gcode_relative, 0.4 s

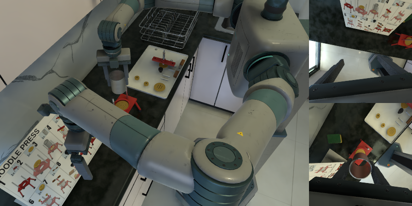R 598 7 1124, 0 0 -100, -99 -16 0, 65. L 600 413 1230, 0 0 -100, 0 -100 0, 128. Camera 397 749 1891, 3 -64 -77, -100 -6 0

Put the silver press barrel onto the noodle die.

T1 G91 G1 X-0.3 Y0.3 Z-65.6 A0.0 B0.0 C0.0 S61.2
T2 G91 G1 X-0.1 Y0.1 Z0.0
